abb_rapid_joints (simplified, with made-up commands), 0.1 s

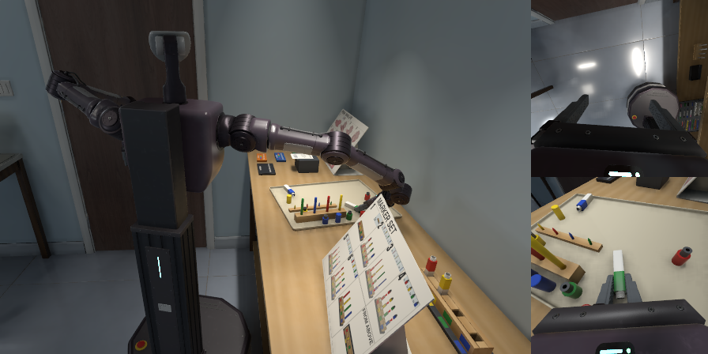R joints 24 86 -73 41 -22 81 -149, 323 -666 22, 49 59 -64, 77 -63 0, 19. L joints -34 116 18 114 -64 12 128, 405 380 94, 0 0 -100, 0 -100 0, 110. Torso joints 671. Base. Camera -942 -462 706, 90 14 -41, 17 -99 2
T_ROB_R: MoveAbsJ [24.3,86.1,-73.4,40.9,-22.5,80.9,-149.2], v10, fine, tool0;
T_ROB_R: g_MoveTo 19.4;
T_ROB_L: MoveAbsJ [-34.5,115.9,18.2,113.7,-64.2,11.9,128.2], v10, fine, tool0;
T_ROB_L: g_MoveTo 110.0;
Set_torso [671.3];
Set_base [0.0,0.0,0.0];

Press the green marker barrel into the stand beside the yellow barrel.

T_ROB_R: MoveAbsJ [24.0,86.9,-72.7,42.0,-23.4,80.7,-149.8], v50, fine, tool0;
T_ROB_R: g_MoveTo 9.3;
Set_base [0.0,0.1,0.0];
